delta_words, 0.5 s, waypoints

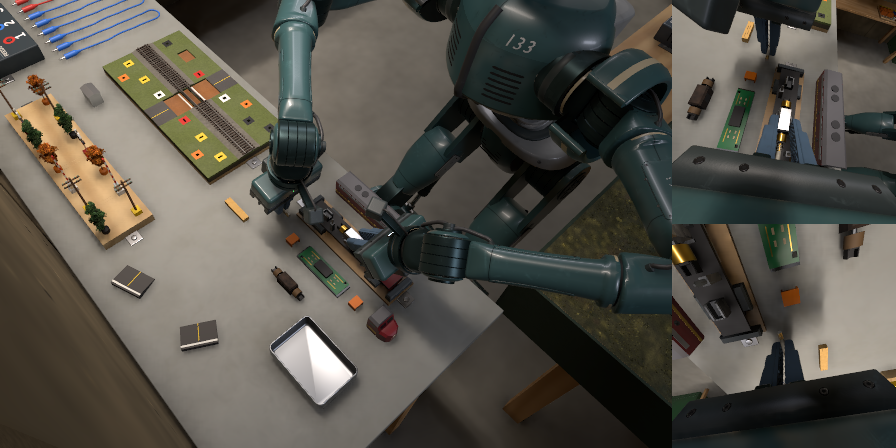R -70 758 519, -16 97 17, -74 0 -68, 5. L 67 742 441, -47 71 53, 75 0 67, 17. Camera 789, 3 84 54, 100 -4 0

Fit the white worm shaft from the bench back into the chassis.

R right 49 up 30 near 8 tipnear 11 tipright 10 open 1 L up 4 tipaway 0 close 3
